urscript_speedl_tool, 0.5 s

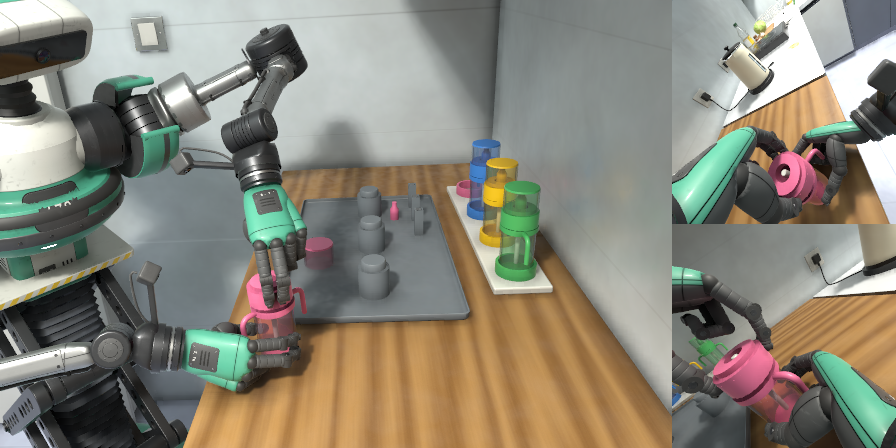R -112 480 682, 62 34 71, 76 -1 -65, 50, tips 14 12 124, 25 76 125, 7 77 125, -10 40 59, -21 39 53. L -115 396 687, 1 100 -1, -32 1 95, 52, tips 13 -13 124, 24 -81 125, 6 -80 125, -10 -43 56, -22 -42 51. Base. Camera 516, -2 41 91, 100 5 0

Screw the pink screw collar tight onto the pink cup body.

speedl(in_tool([0.000, -0.001, 0.001, 0.00, 0.00, 0.00]), a=5) # right
rq_move(160) # right
set_thumb([-0.001, -0.016, 0.009]) # right
set_index([-0.001, 0.008, 0.004]) # right
set_middle([0.001, 0.010, 0.006]) # right
set_ring([0.000, 0.002, -0.002]) # right
set_little([-0.001, 0.002, -0.002]) # right
speedl(in_tool([-0.004, 0.004, 0.003, 0.00, 0.01, 1.66]), a=5) # left
rq_move(156) # left
set_thumb([0.000, 0.002, 0.002]) # left
set_index([0.001, -0.002, 0.000]) # left
set_middle([0.000, 0.000, 0.000]) # left
set_ring([0.000, 0.000, 0.000]) # left
set_little([0.000, 0.000, 0.000]) # left
set_base([0.000, 0.000, 0.000])
